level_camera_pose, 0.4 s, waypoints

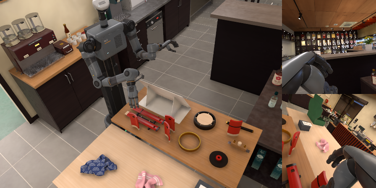R -164 1116 1106, 8 99 -8, -3 -8 -100, 60, tips 17 9 124, 27 85 125, 6 85 125, -16 86 121. L 176 1008 1611, 75 66 -2, -45 49 -74, 34, tips 17 -22 124, 26 -72 125, 6 -72 124, -15 -72 121. Base. Camera 1361, -8 68 73, 99 12 0
R459779527508599492497492400060t500500500i500500500m500500500r500500500 L544752653575566498455549426034t500500500i500500500m500500500r500500500 B500500500

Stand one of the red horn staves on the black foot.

R464788528503600502457503410060i500501500 L544752653575566498455550426033i500501500
